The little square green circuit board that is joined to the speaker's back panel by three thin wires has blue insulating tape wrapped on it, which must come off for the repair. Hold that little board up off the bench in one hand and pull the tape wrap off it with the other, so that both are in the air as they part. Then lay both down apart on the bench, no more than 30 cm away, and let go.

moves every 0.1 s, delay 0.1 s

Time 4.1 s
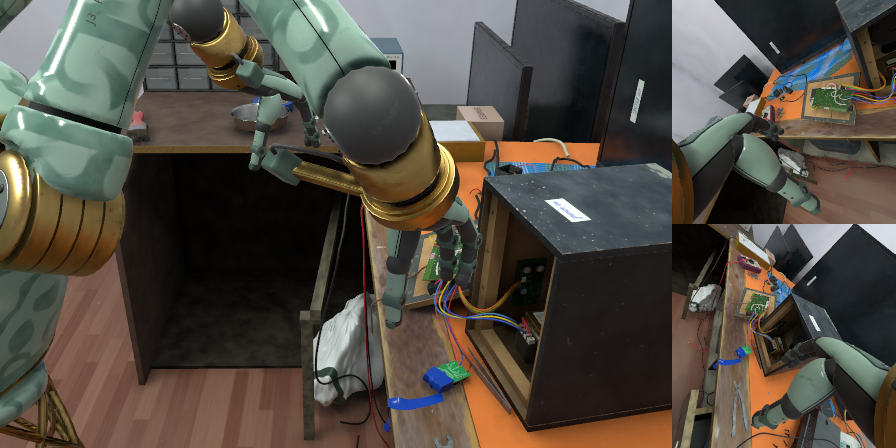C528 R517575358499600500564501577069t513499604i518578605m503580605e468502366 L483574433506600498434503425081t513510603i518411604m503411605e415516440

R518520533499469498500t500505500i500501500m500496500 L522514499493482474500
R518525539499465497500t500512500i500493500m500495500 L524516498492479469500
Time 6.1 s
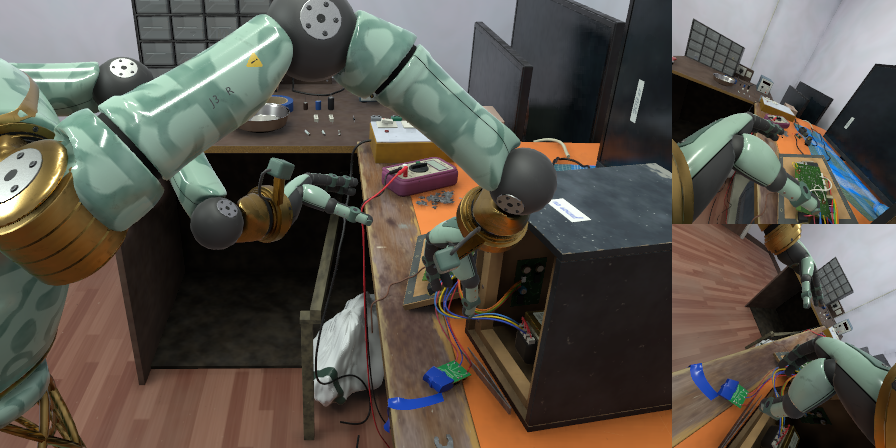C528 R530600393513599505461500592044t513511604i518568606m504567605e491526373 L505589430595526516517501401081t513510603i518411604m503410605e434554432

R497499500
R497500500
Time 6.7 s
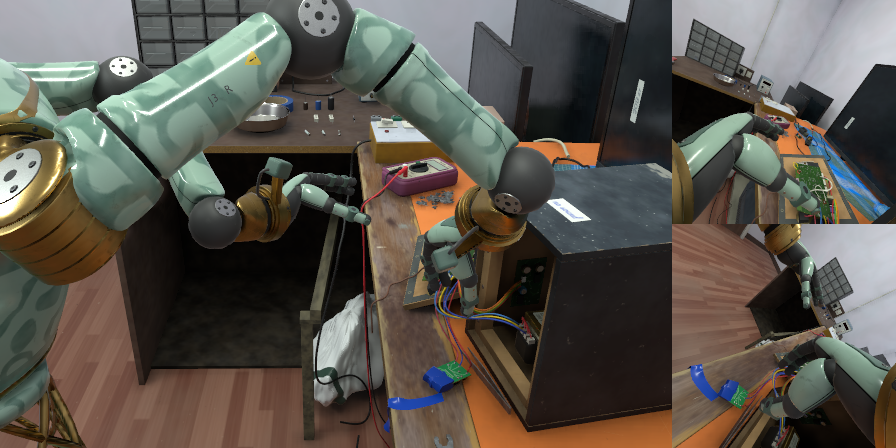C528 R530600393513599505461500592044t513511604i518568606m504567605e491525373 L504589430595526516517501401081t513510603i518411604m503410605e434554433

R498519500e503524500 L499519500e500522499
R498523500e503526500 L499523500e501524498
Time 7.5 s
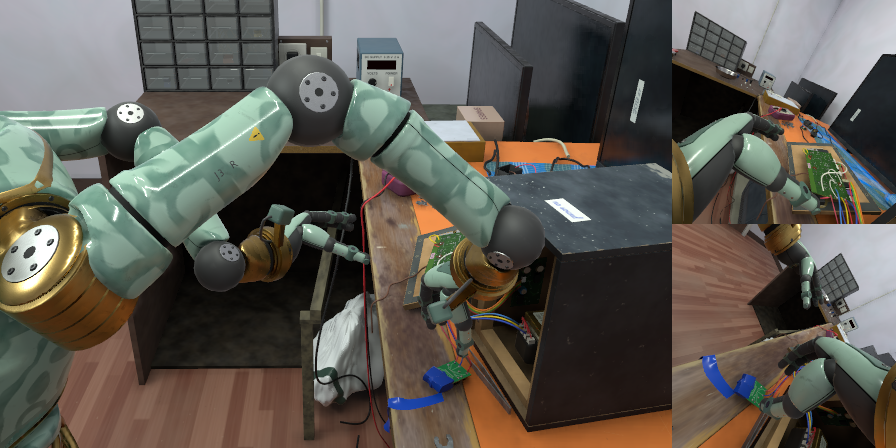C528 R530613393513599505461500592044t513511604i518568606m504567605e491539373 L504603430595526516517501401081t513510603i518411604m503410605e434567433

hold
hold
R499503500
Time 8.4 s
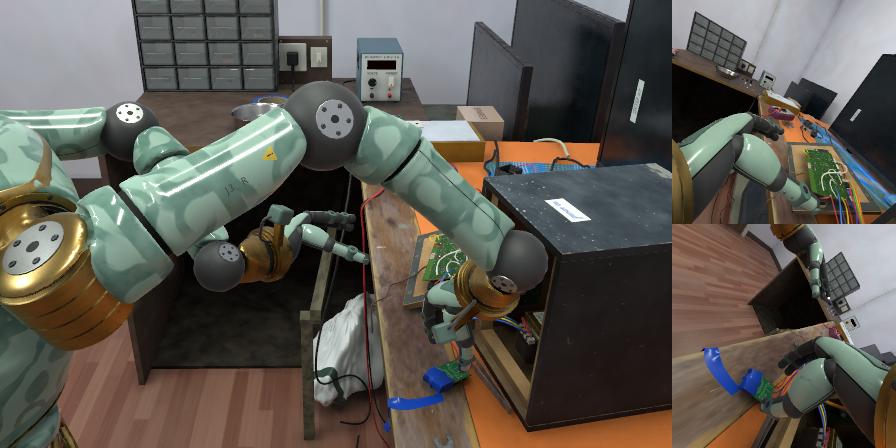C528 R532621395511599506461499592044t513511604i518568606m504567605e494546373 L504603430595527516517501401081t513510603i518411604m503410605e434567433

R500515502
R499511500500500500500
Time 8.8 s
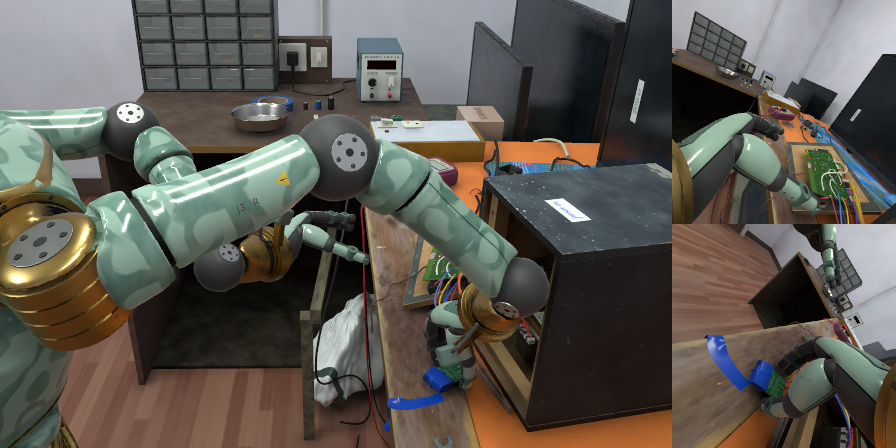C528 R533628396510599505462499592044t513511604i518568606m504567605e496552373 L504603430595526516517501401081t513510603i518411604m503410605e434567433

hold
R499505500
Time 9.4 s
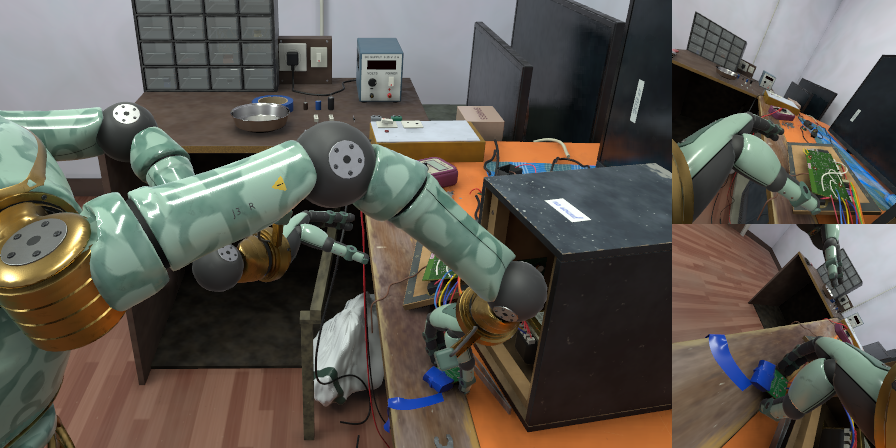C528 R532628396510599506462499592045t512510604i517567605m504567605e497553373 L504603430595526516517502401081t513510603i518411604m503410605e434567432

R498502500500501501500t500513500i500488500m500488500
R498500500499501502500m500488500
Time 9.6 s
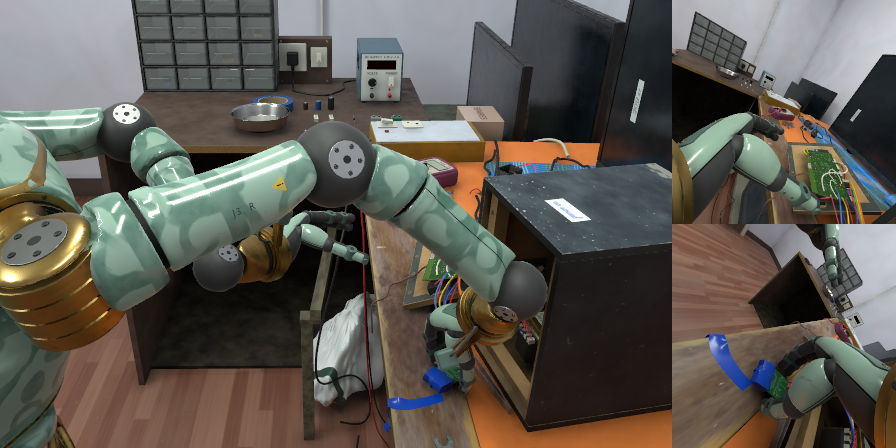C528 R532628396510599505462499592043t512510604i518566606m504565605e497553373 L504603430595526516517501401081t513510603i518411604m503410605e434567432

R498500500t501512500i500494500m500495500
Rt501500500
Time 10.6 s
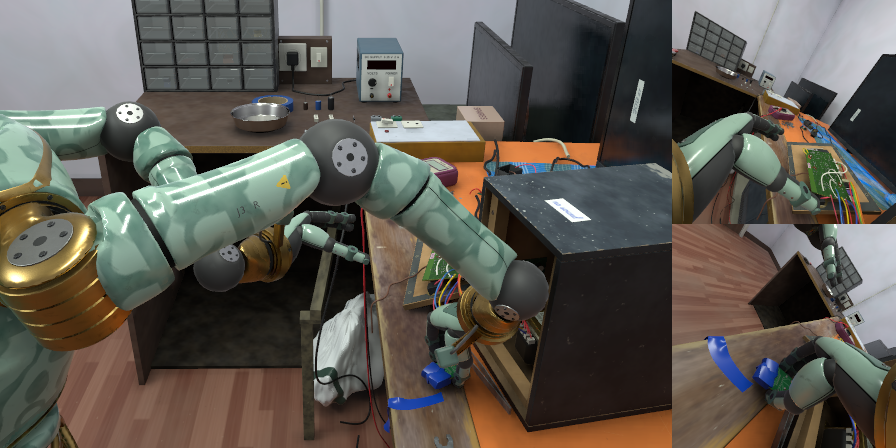C528 R532628396509600505462499593021t512522604i517555605m503555604e496553373 L504603430595526516516501401081t513510603i518411604m503410605e434567433

Li498500500m500528495
Li496500500m501547477
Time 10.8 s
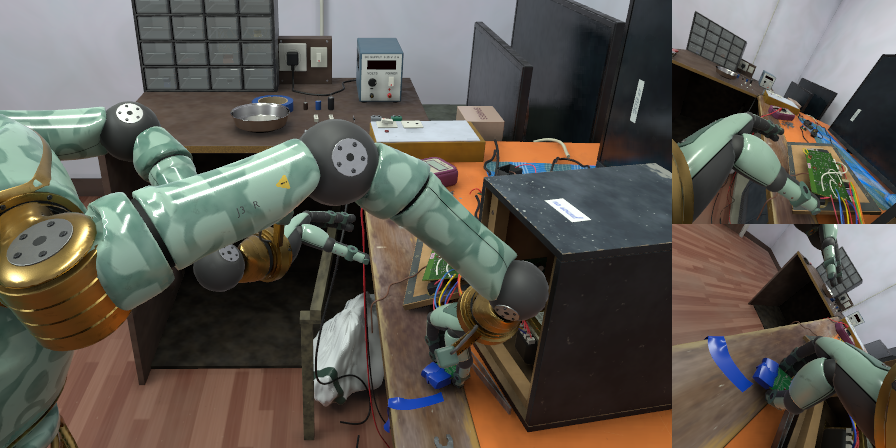C528 R532628396509600505462499593021t512522604i518555605m503555605e496553373 L504603430595526516517501401081t513510603i517411604m503414605e434567433

Li496500500m501544463
Lm503525466
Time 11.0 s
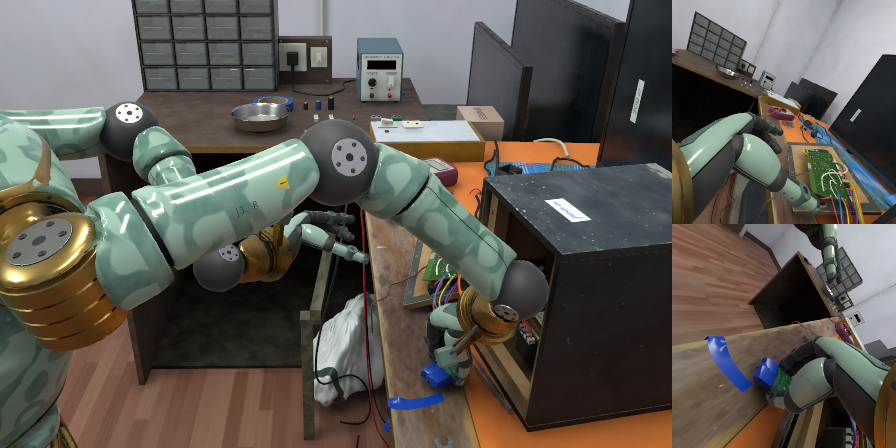C528 R532628396509600505462499593021t512522604i518555605m504555605e496553373 L504603430595526516517501401068t513510603i515411604m502448593e434567433

Lm502508480
R498501500 Lm500502493
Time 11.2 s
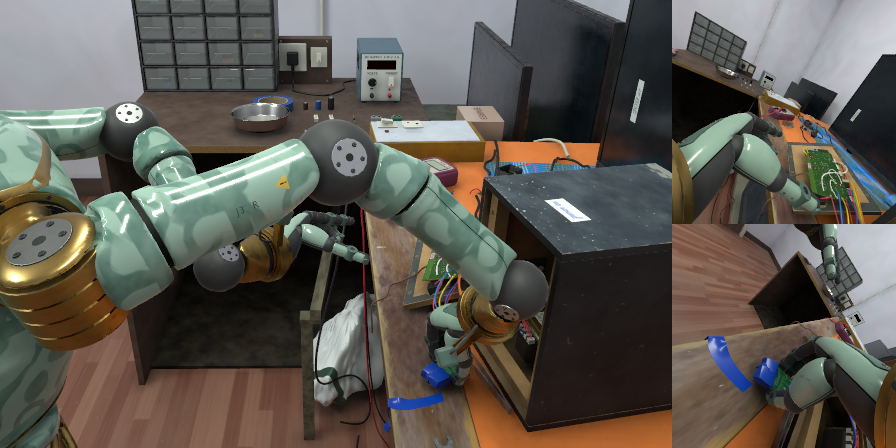C528 R532628396509600505462499593021t512522604i518555605m504556605e496553373 L504603430595526516517501401061t513510603i513412604m505462569e434567432

Lm500501495
Lt500496501i500504501
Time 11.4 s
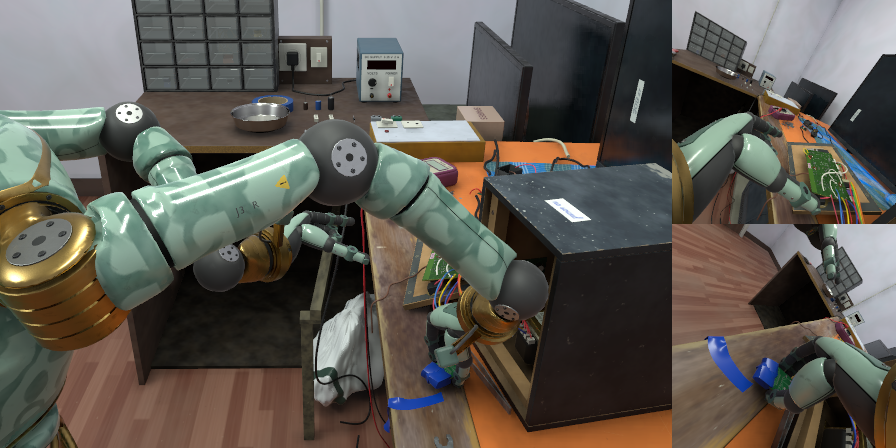C528 R532628396509600505462499593021t512522604i518555605m504555605e496553373 L504603430595526516517501401060t513511603i513412604m505463566e434567432

R498499499 L499499501500499500500t500488501i500512501
R497497499 L499498503i500512501
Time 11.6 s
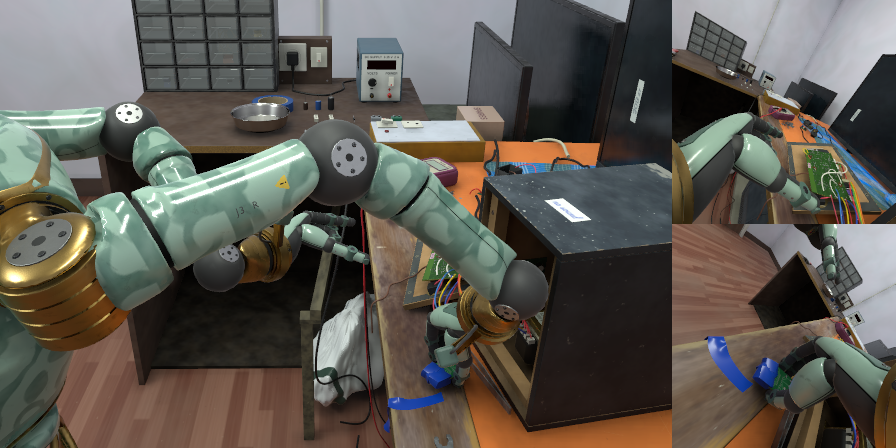C528 R532628396509600505462499593021t512522604i518555605m504555605e496553373 L504603430595526516517501401056t513509604i513415605m505463563e434567432

R495492501 L499498503500498500500t500487500i500509499
R492487504500501500500 L499498503t500489500i500508499
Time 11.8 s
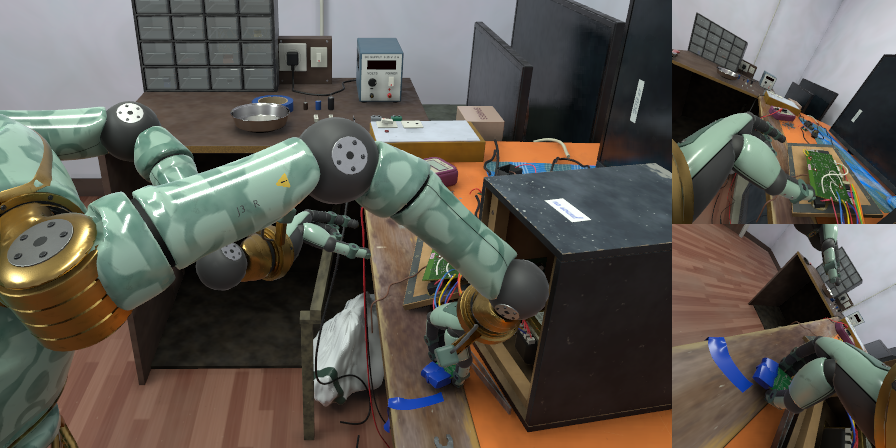C528 R532628396508600505463499593021t512522604i518555605m504555605e496552373 L505602431595527517518502402043t513500605i513425606m505464563e434567432

R489483510500502501500t502518495i499487497m500493498 L498498502500499500500t500489500i500508500m500500499
R487480515500502501500 L498498502500499500500t500496500i500503500m500500499
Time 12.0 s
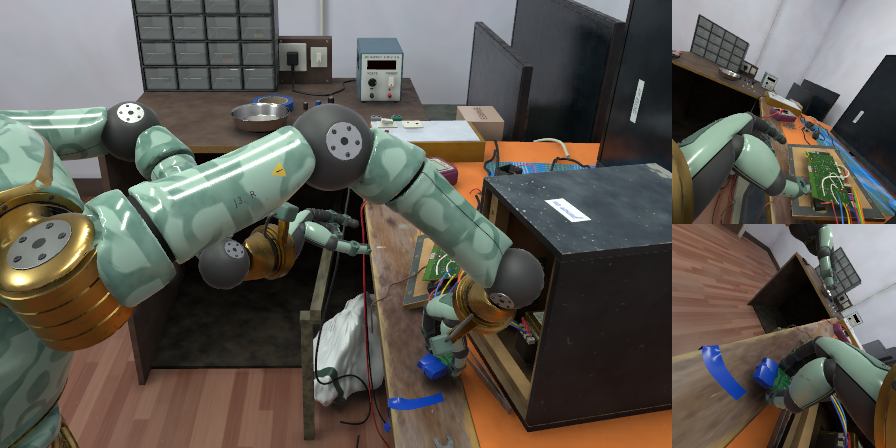C528 R530624397508600504464499593021t512522604i518555605m504555605e495549374 L505602431595527519519502402034t513493604i513429605m505464563e434567432

R486478521500502501500 Lt500489499i500511499
R487477526500503501500t502519494i499486495m500492497 Lt500501500i499500500m500500501
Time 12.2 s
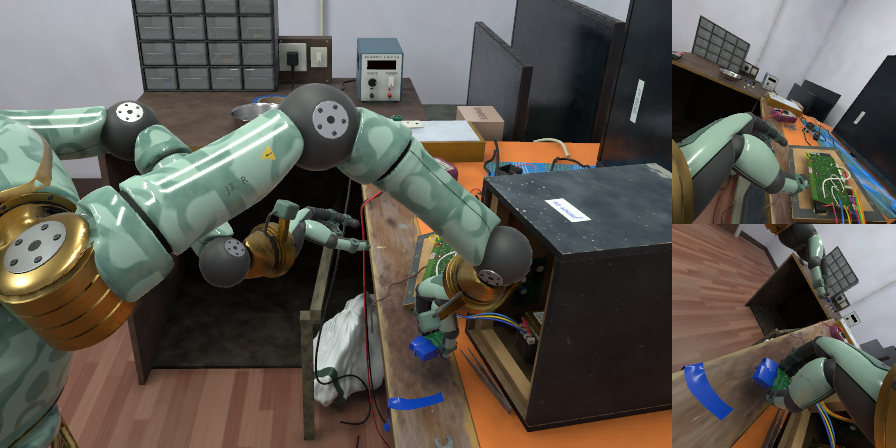C528 R528620401508600504465499594021t512522604i518555605m504555605e492546376 L505602432594527519520502402029t513490605i513432605m505464562e434567432

R488477528500504502500 Lt500501500m500500501
R489478529500504502500 Li500495500
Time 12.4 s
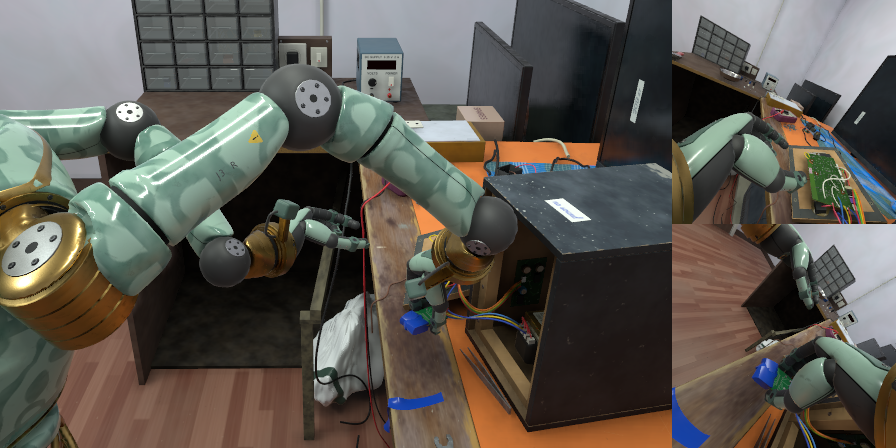C528 R526615407507600504467499595021t512522604i518554605m504555605e488542379 L505602432594527519520501402025t513487604i513435605m505464562e434567432

R491480530500504501500 Lt500502500
R493481531500504500500
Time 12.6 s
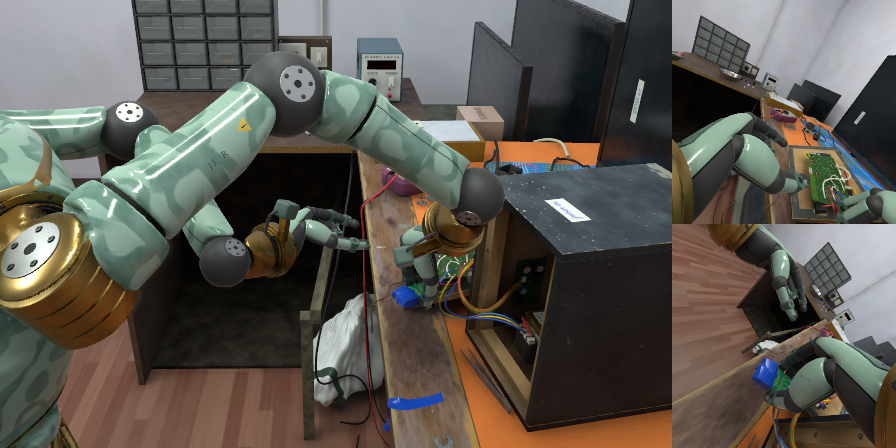C528 R524610414506600503470499596021t512521604i518554605m504554605e485540381 L505602432594527519520502402029t513489604i513432605m505464563e434567432

R495485532501504500500
R496490532501505501500
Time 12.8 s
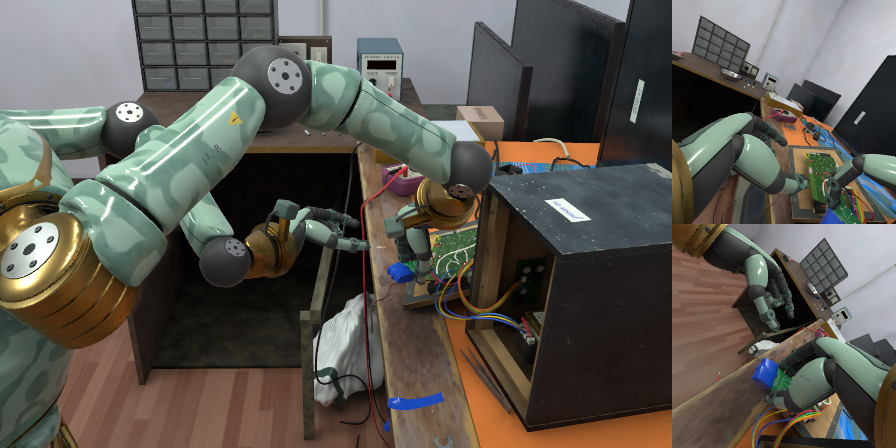C528 R523606421506600503473499596021t512521604i518554605m504554605e482540384 L505602432594527519520502402029t513490604i513431605m505464563e434567432

R497496530501505501500
R498499526501504500500
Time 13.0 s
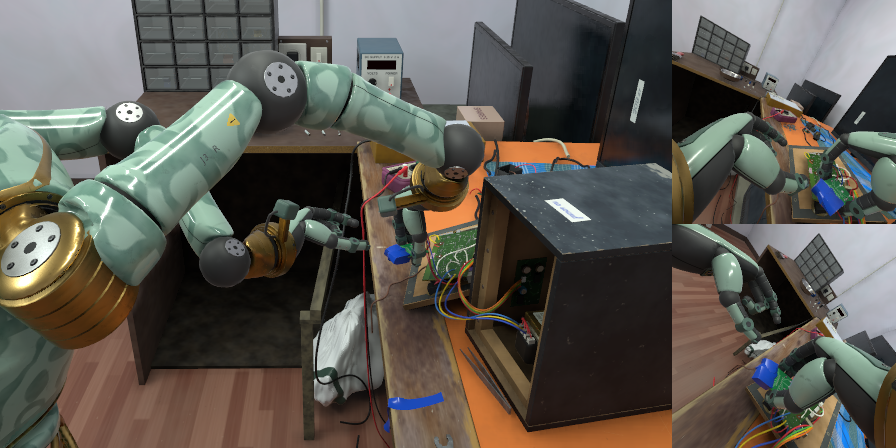C528 R522605428505600503477498597021t512521604i518554605m504554605e481541386 L505602432594527519520502402029t513490604i513431605m505464563e434567432

R498500519
R498500511500502500500
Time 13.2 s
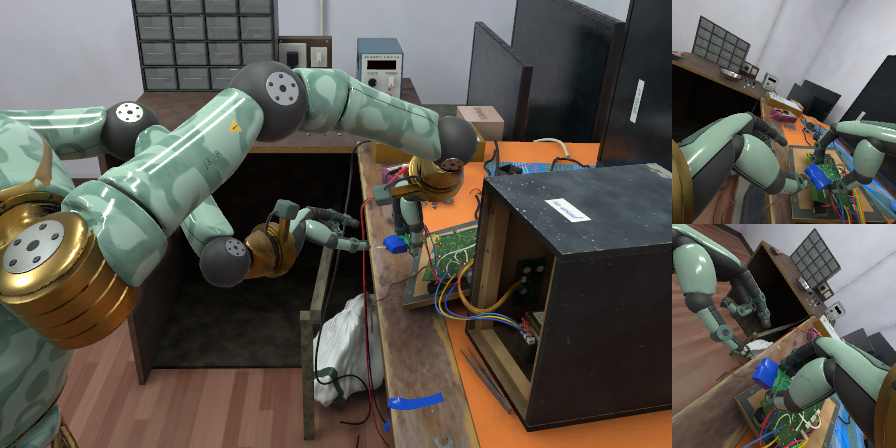C528 R522605433505600503480498598021t512521604i518554605m504554605e481544387 L505602432594527519520502402029t513490604i513431605m505464563e434567432

R498500504
hold
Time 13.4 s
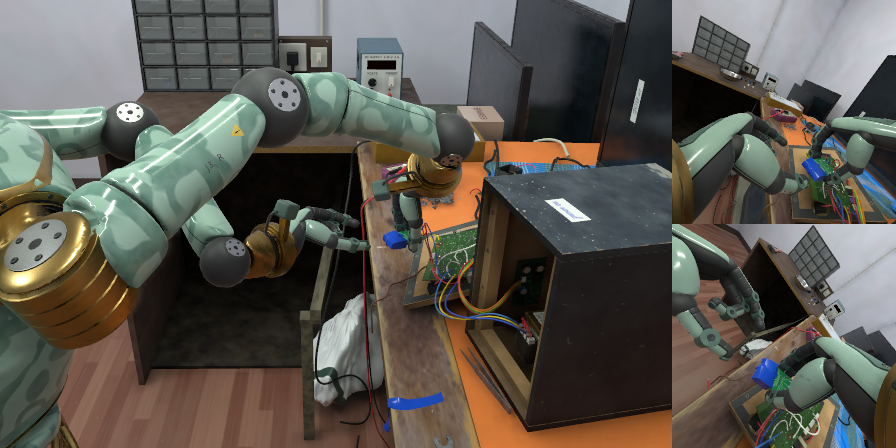C528 R523605435505600503481498598021t512521604i518554605m504554605e481546388 L505602432594527519520502402029t513490604i513431605m505464563e434567432

hold
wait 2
L501500501
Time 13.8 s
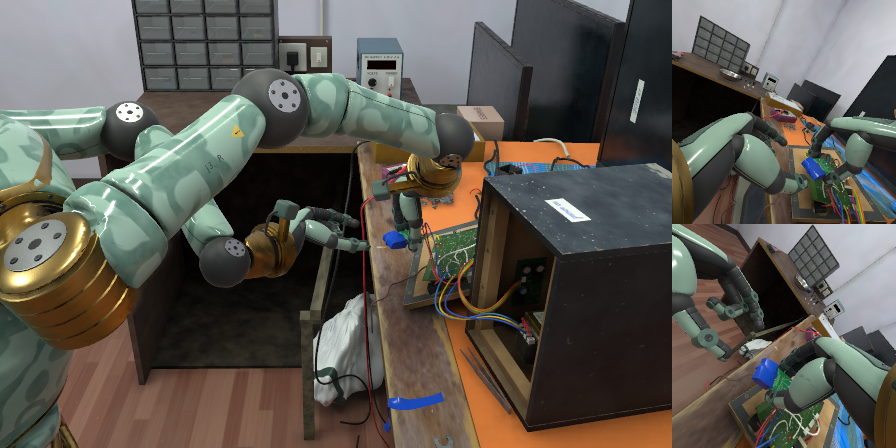C528 R523605435505600503481498598021t512521604i518554605m504554605e481546388 L505602432594527519520502402029t513490604i513431605m505464563e434567432

L504501501e500509499
L508502500e501513496
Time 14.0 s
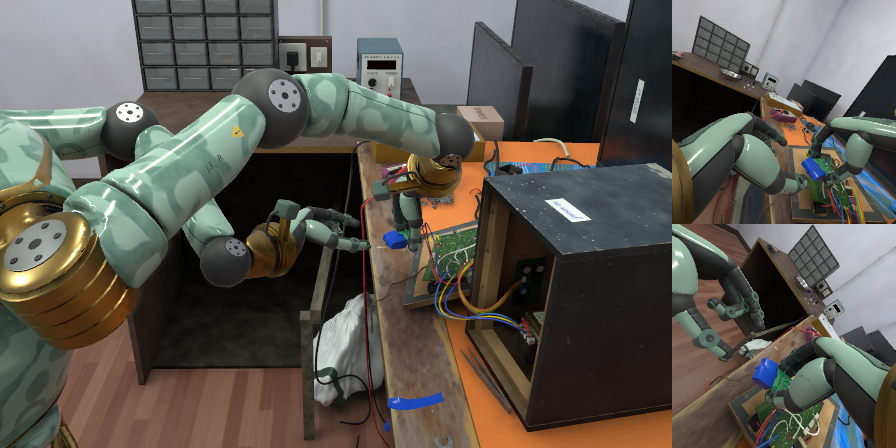C528 R523605435505600503481498598021t512521604i518554605m504554605e481546388 L505602432594527519520502402029t513490604i513431605m505464563e434567432

L511503501e501514494
L513503502e501516493
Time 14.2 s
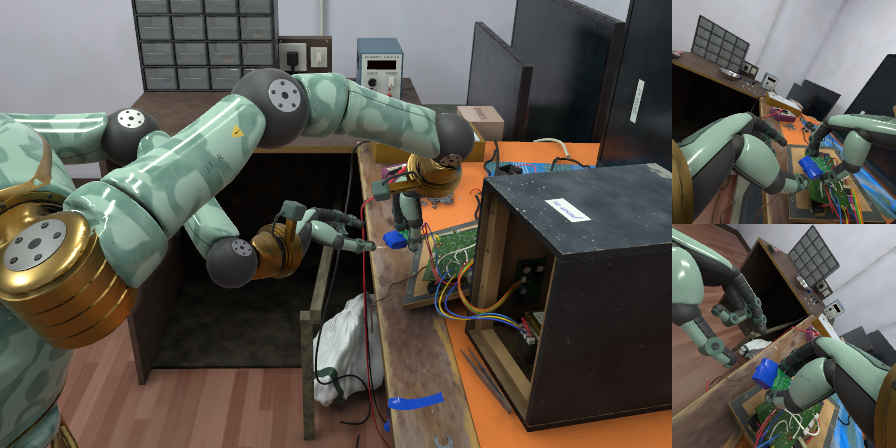C528 R523605435505600503481498598021t512521604i518554605m504554605e481546388 L507602432594527519520502402030t513490604i513431605m505464563e434570431

L514503502
L512503502
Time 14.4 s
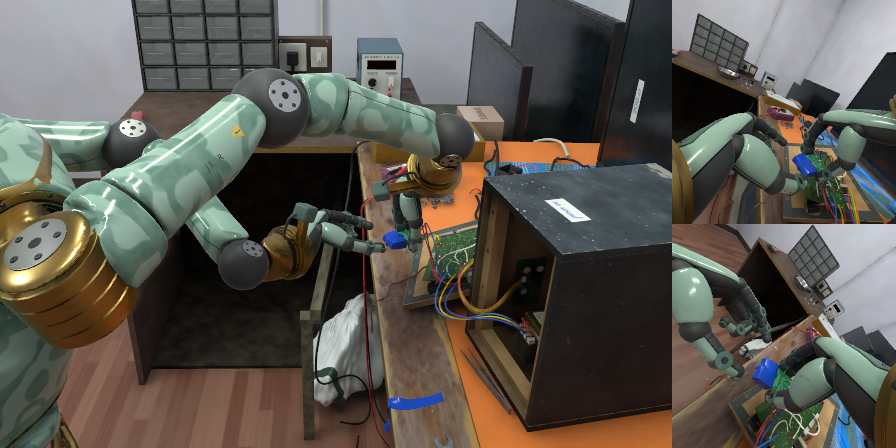C528 R523605435505600503481498598021t512521604i518554605m504554605e481546388 L511603432594527519520502402030t513490604i513431605m505464563e434573430

L508502501e500512492
L504501501e498513496
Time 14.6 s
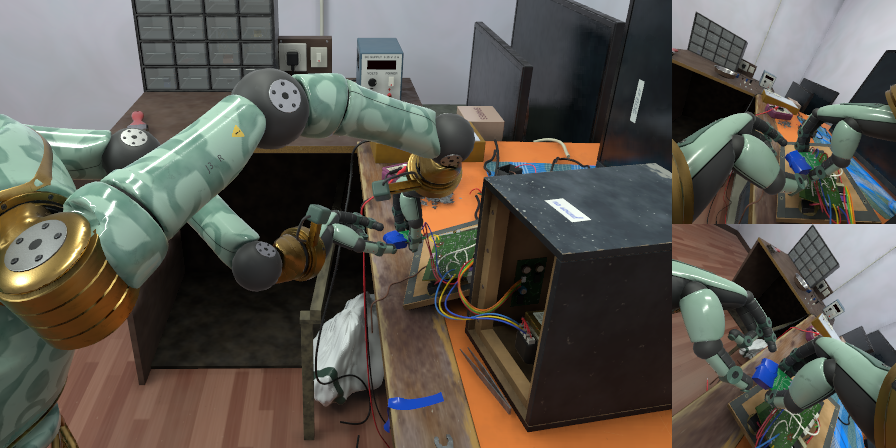C528 R523605435505600503481498598021t512521604i518554605m504554605e481546388 L514604433594527519520502402030t513490604i513431605m505464563e435574427

L501501501e498510497
L499500501
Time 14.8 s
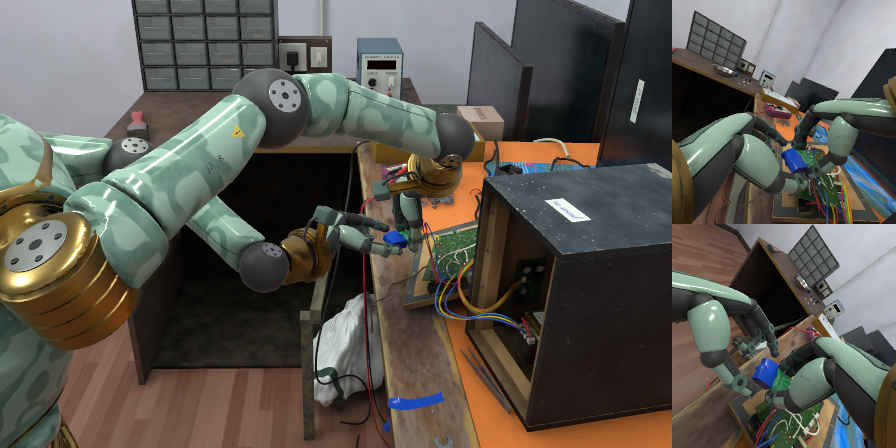C528 R523605435505600503481498598021t512521604i518554605m504554605e481546388 L516604433594527519520502402030t513490604i513431605m505464563e435577427

hold
hold
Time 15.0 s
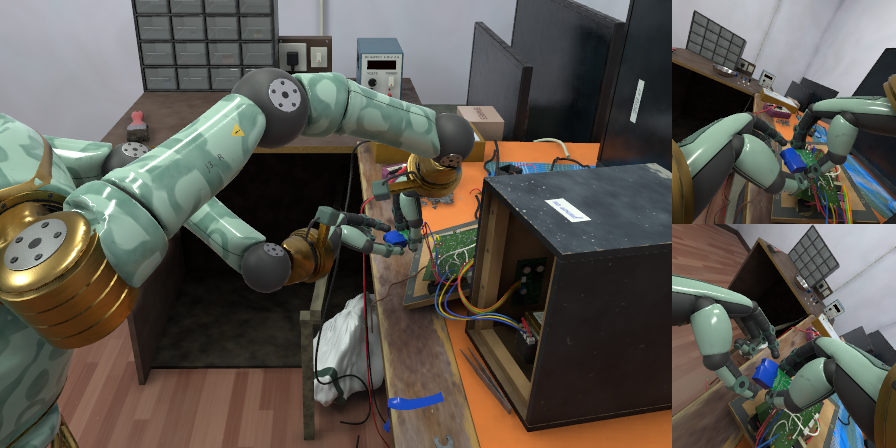C528 R523605435505600503481498598021t512521604i518554605m504554605e481546388 L516605433594527519520502402030t513490604i513431605m505464563e434578427

hold
Lt500494500i500505500
hold
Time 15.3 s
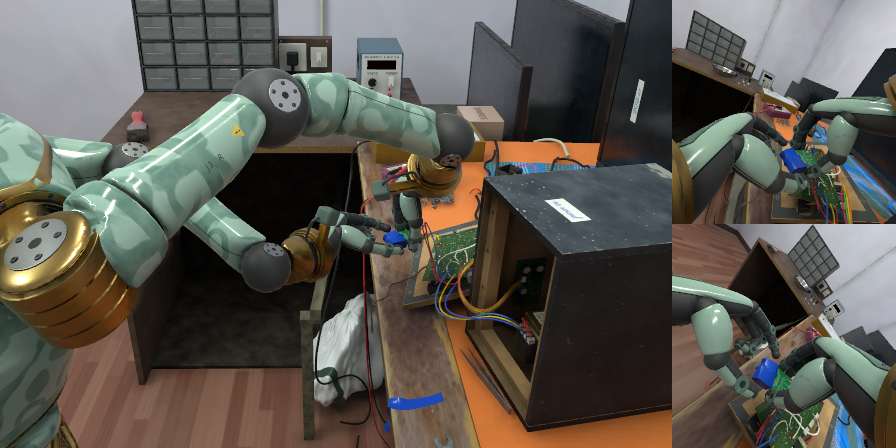C528 R523605435505600503481498598021t512521604i518554605m504554605e481546388 L516605433594527519520502402029t513490604i513431605m505464563e434578427

Li500505500
Lt500496500i500505500
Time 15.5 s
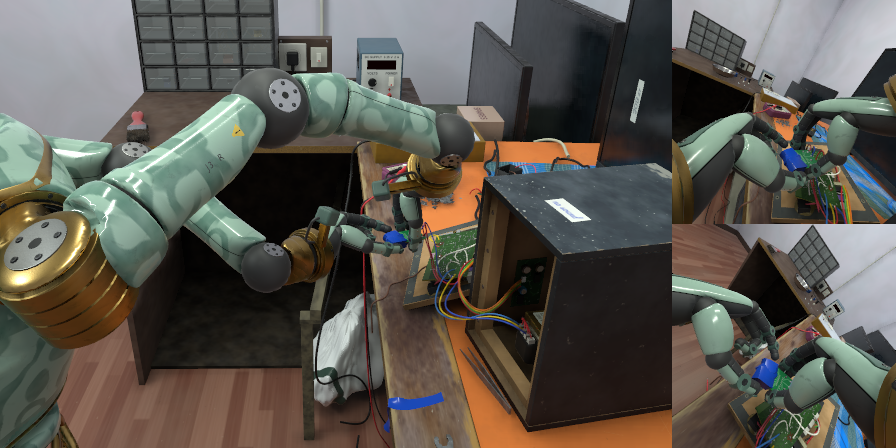C528 R523605435505600503481498598021t512521604i518554605m504554605e481546388 L516605433594527519520502402023t513485604i513435605m505464563e434578427

Lt500496500i500504500
Lt500496500i500504500
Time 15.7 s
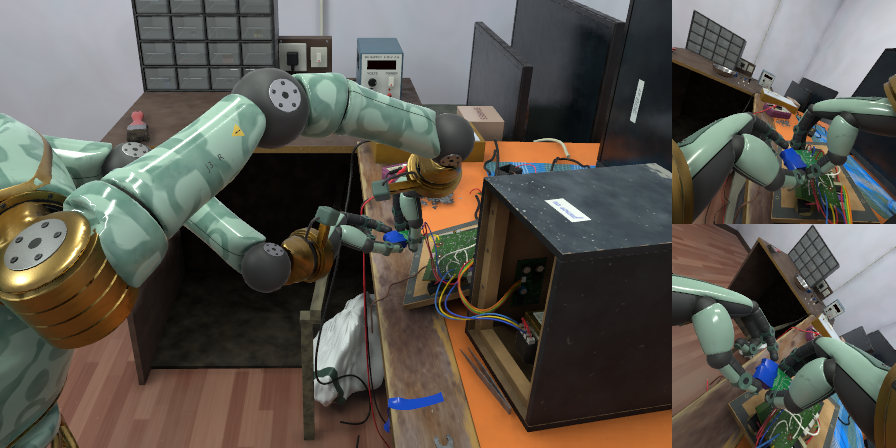C528 R523605435505600503481498598021t512521604i518554605m504554605e481546388 L516605433594527519520502402020t513484604i513438605m505464563e434578427

Lt500496500i500504500
Lt500501500i500504500
Lt500494499i500505499m500500499
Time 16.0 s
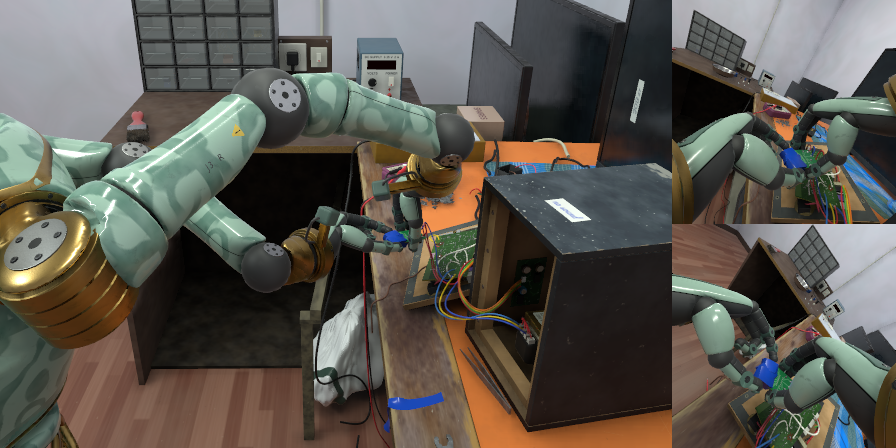C528 R523605435505600503481498598021t512521604i518554605m504554605e481546388 L516605433594527519520502402018t513482605i513440605m505464563e434578427

Lt501487497i501511497m500500497
Lt501481495i502516495
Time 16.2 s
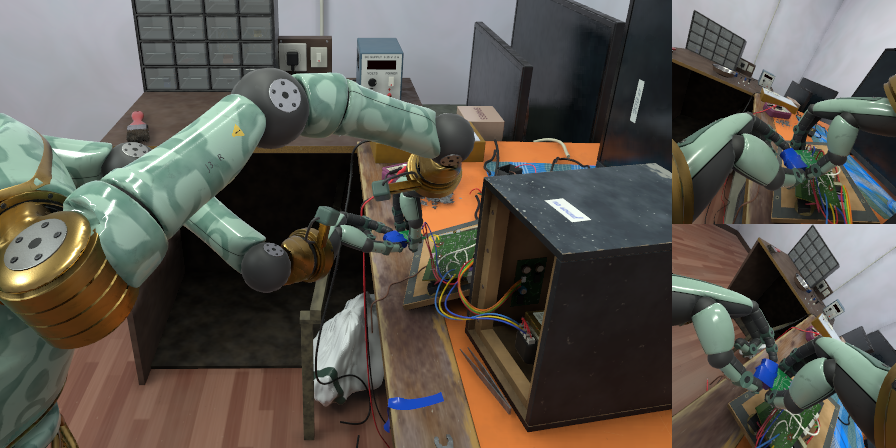C528 R523605435505600503481498598021t512521604i518554605m504554605e481546388 L516605433594527519520502402018t513483605i513440605m505464563e434578427

Lm500500497
L497500499t501482495i502516496m500500497
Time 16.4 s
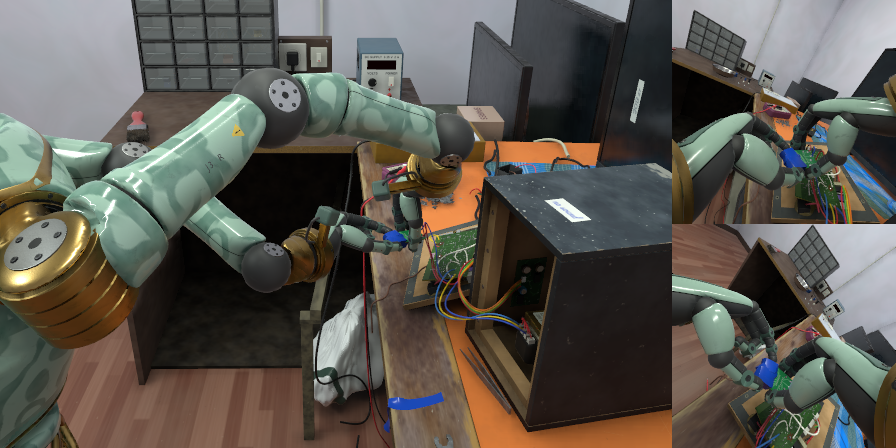C528 R523605435505600503481498598021t512521604i518554605m504554605e481546388 L516605433594527519520502402016t513481604i513441605m505463560e434578427

L495500499
L493499499m500500497
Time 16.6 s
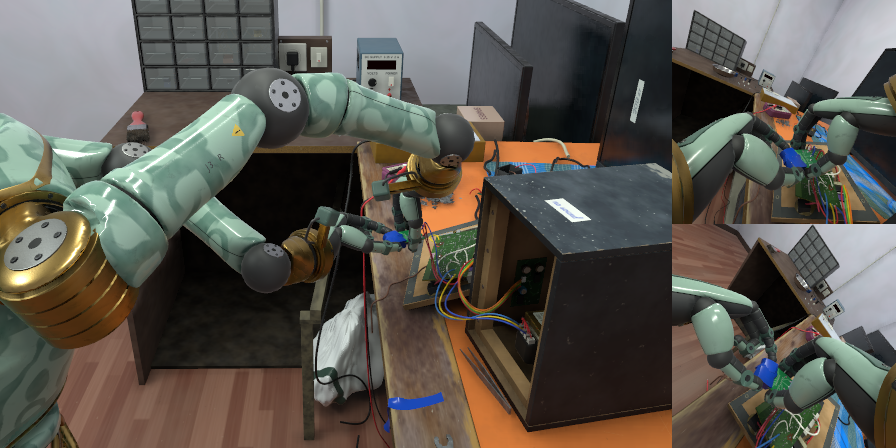C528 R523605435505600503481498598021t513521604i518554605m504554605e481546388 L516605433594527519520501402015t513480604i513441605m505463558e434578427

L491499498
L488499497
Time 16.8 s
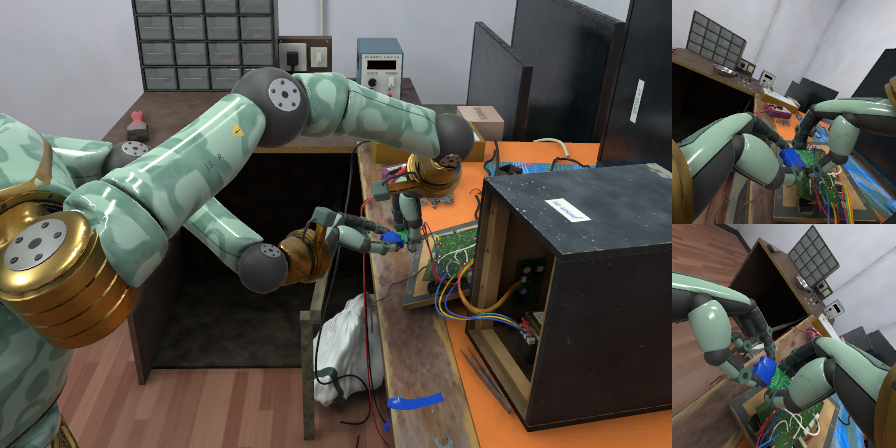C528 R523605435505600503481498598020t513521604i518554605m504554605e481546388 L515605433594527519520502402015t513480604i513441605m505463557e434578427

L486500497i502518495m500500498
L486500497
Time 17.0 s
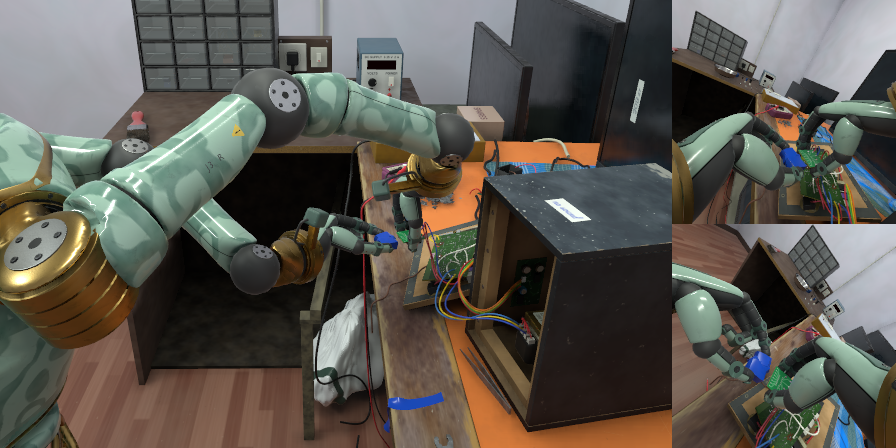C528 R523605435505600503481498598020t513521604i518554605m504554605e481546388 L512605432594527519520501402015t513480604i513441605m505463556e434578429

L489500497
L492499499m500499498
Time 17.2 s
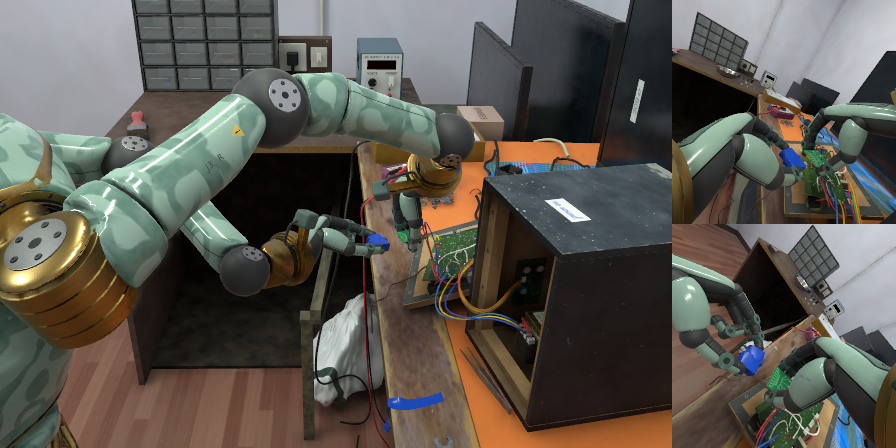C528 R523605435505600503481498598020t513521604i518554605m504554605e481546388 L510605431594527519519501402015t513480604i512441605m505463555e433578431

hold
hold
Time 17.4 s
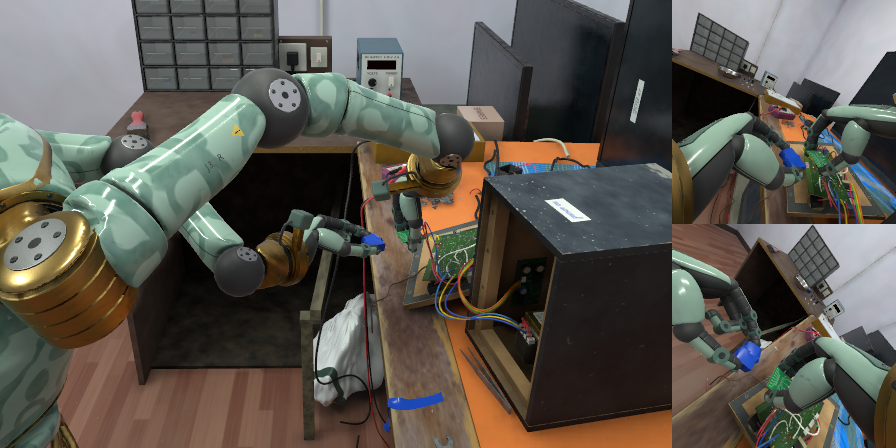C528 R523605435505600503481498598020t513521604i518554605m504554605e481546388 L508605431594527519519501402015t513480604i512441605m505463554e433578432

hold
R497500495500499499500 L499502501
R497500489 L501504504501501500500
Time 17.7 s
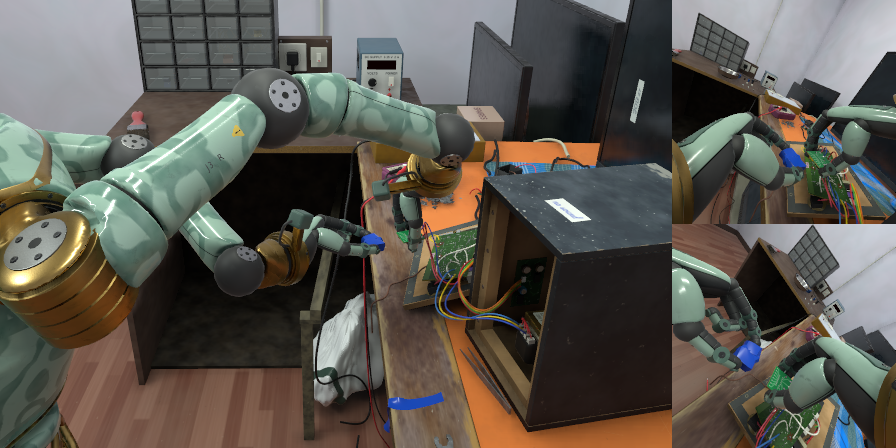C528 R523605435505600503481498598020t513521604i518554605m504554605e481546388 L509605431594527519520501402016t513480604i512441605m505462553e433577432

R498500482499498499500 L502507509
R499502474498497499500 L503510513500502501500
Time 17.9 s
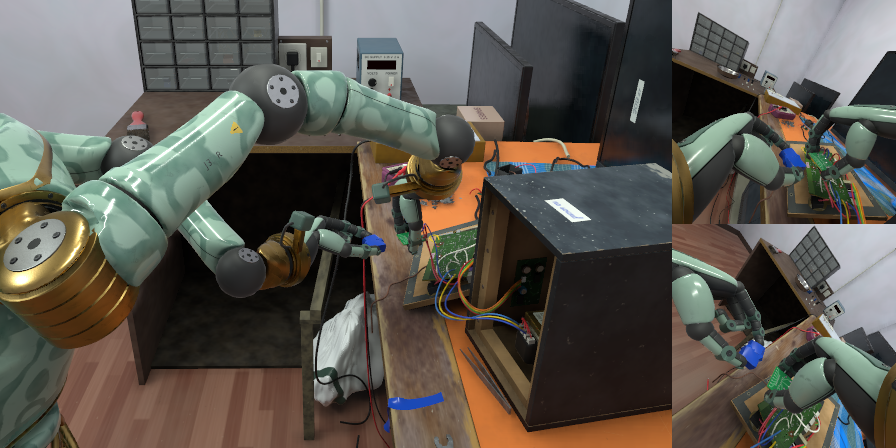C528 R522605433505600503480498598020t513521604i518554605m504554605e480544388 L509606432594527519519502402016t513480604i512441605m505462553e433578432

R500507468498497499500 L505512516499503502500
R501512466499496500500 L506514519499503502500
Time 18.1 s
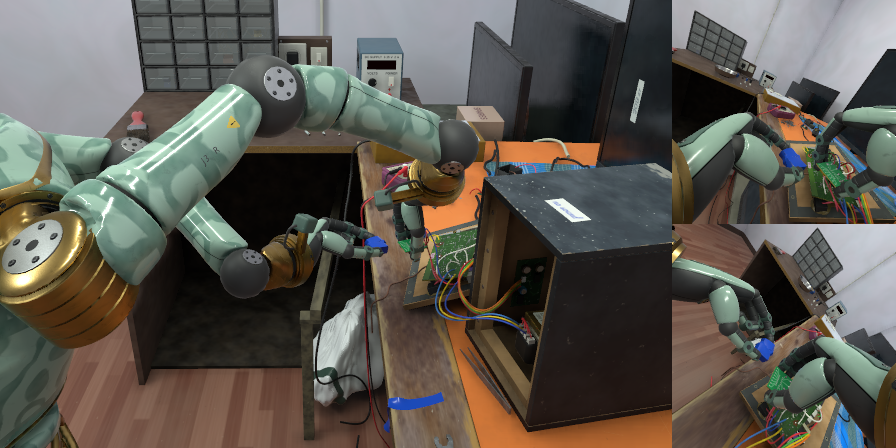C528 R523605428506600502478500598020t513521604i518554605m504554605e480542387 L510608435595527518518502402016t513480604i512441605m505462553e432579432

R501516467499495501500 L506516520500503502500
R500519468498494501500 L505516520500503502500
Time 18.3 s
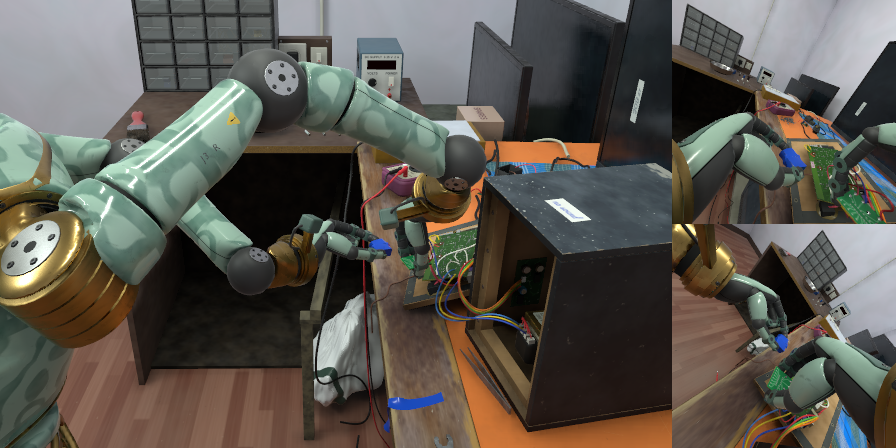C528 R523608421506600502475500597020t513521604i518554605m504554605e482541385 L512611439594529515515502401016t513480604i512441605m505462553e431580433

R500522470498494501500t500520494i499487496 L504515520499503502500
R499524472499494502500 L503514520499503502500
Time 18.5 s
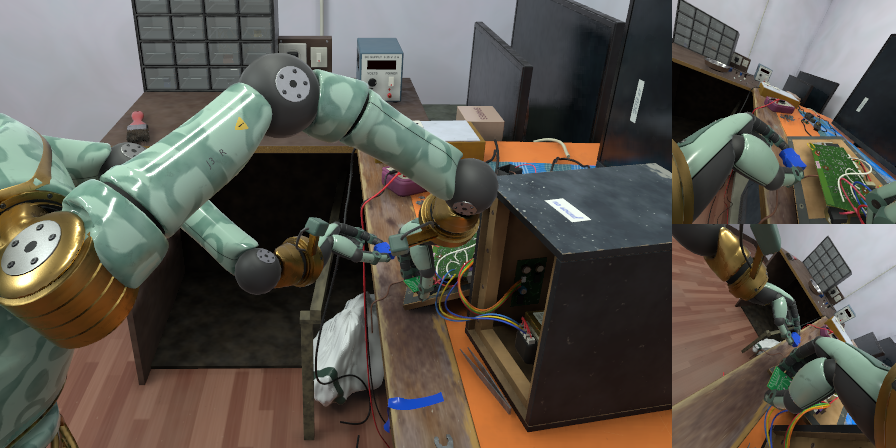C528 R524612414505600501471501596020t513521604i518554605m504554605e484542383 L514615443594530513513502401016t513480604i512441605m505462553e431581434

R498523475500494502500 L502514520499503502500
R499521479500494502500t503520494 L501515520499503502500
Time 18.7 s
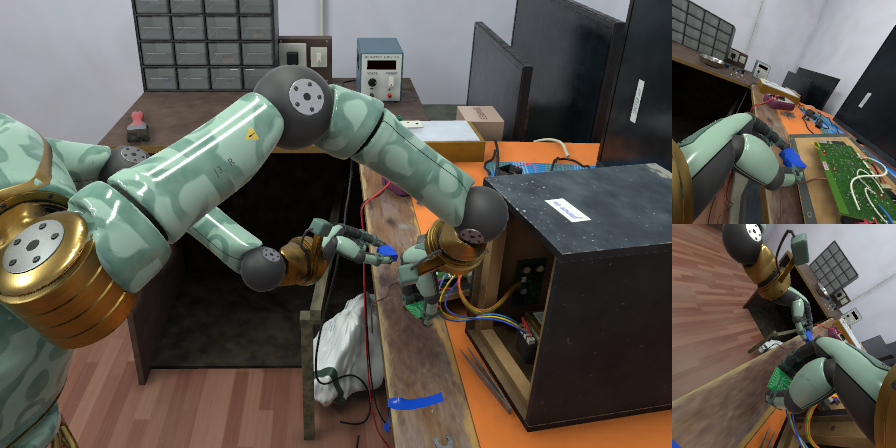C528 R524618408504600501467501594021t512521604i517554605m504554605e488544381 L515618448594532511511502401016t513480604i512441605m505462553e430583434

R499518485499496501500 L500513518499503502500
R499515491499497501500 L500512514
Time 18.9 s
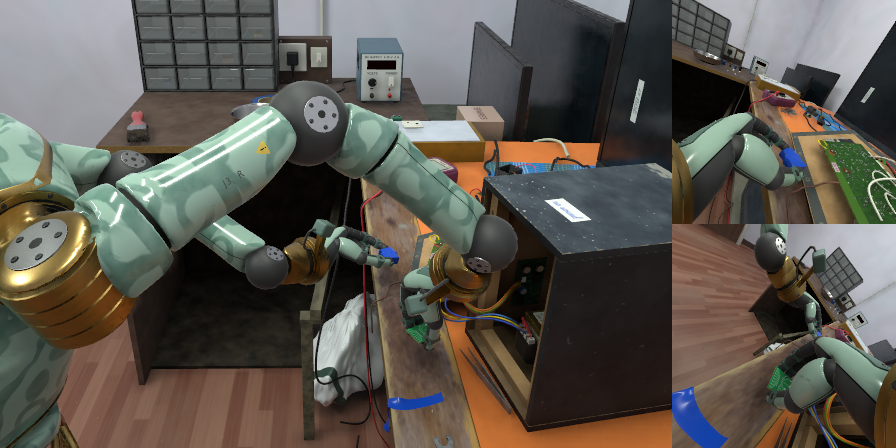C528 R524622403502600501462500593021t511521604i517554605m504554605e491547379 L516622452594533508508501400016t513480604i512441605m505462553e429584434

R498511496 L500510510500502501500
R498507498 L499509506
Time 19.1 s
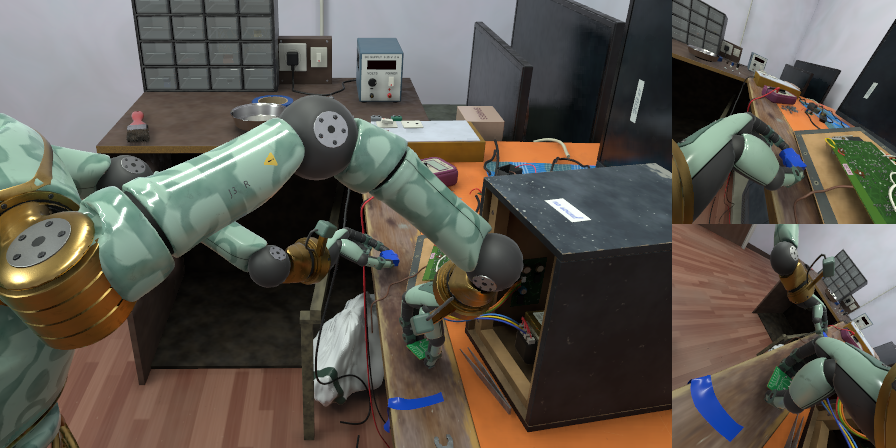C528 R524626401501600500460500592021t512521604i517554605m504554605e492550378 L517625455594534506507501400016t513480604i512441605m505462553e429586433

R498504499 L498506503
R498502500 L498504500
